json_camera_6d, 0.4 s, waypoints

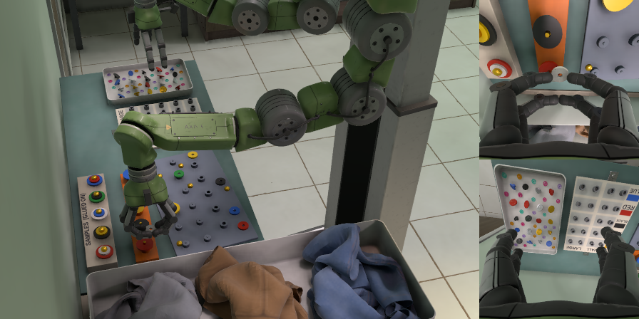R -252 -303 1917, 0 76 65, 38 60 -70, 126, tips 18 -74 147, 18 74 147, -18 74 147, -18 -74 147. L -196 168 1523, 6 89 46, 96 -17 20, 19, tips 18 18 131, 18 -17 131, -18 -7 127, -18 7 127. Base. Camera 1174, 0 -76 -65
{"right": {"position": [-0.252, -0.303, 1.917], "rotation": [0.923, -0.246, 0.295, 0.384, 0.598, -0.704], "gripper": 0.126, "thumb": [0.018, -0.074, 0.147], "index": [0.018, 0.074, 0.147], "middle": [-0.018, 0.074, 0.147], "ring": [-0.018, -0.074, 0.147]}, "left": {"position": [-0.196, 0.168, 1.523], "rotation": [-0.257, -0.426, 0.867, 0.964, -0.173, 0.201], "gripper": 0.019, "thumb": [0.018, 0.018, 0.131], "index": [0.018, -0.017, 0.131], "middle": [-0.018, -0.007, 0.127], "ring": [-0.018, 0.007, 0.127]}, "base": [0.000, 0.000, 0.000]}

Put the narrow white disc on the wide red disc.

{"right": {"position": [-0.252, -0.303, 1.917], "rotation": [0.923, -0.246, 0.294, 0.384, 0.597, -0.704], "gripper": 0.126, "thumb": [0.018, -0.074, 0.147], "index": [0.018, 0.074, 0.147], "middle": [-0.018, 0.074, 0.147], "ring": [-0.018, -0.074, 0.147]}, "left": {"position": [-0.210, 0.185, 1.506], "rotation": [-0.257, -0.423, 0.869, 0.965, -0.165, 0.205], "gripper": 0.004, "thumb": [0.018, 0.015, 0.129], "index": [0.018, -0.012, 0.129], "middle": [-0.018, -0.011, 0.129], "ring": [-0.018, 0.011, 0.129]}, "base": [0.000, 0.000, 0.000]}
